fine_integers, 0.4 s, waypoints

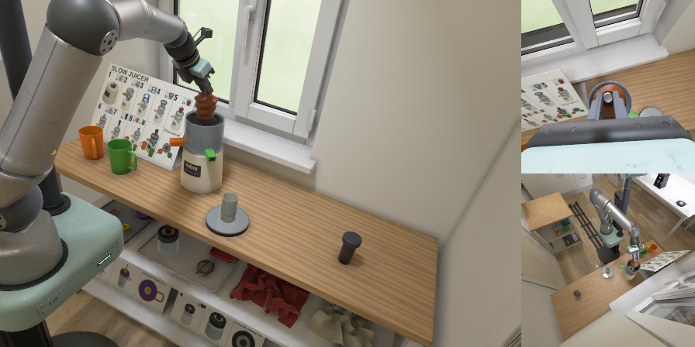R 104 588 354, 12 59 -80, 98 -20 0, 17. Camera 656 -303 749, -29 79 -54, 89 43 14
10393,58827,35370,-20437,-16770,-6901,1705

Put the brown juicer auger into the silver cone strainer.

10377,58884,31111,-20428,-16766,-6915,0
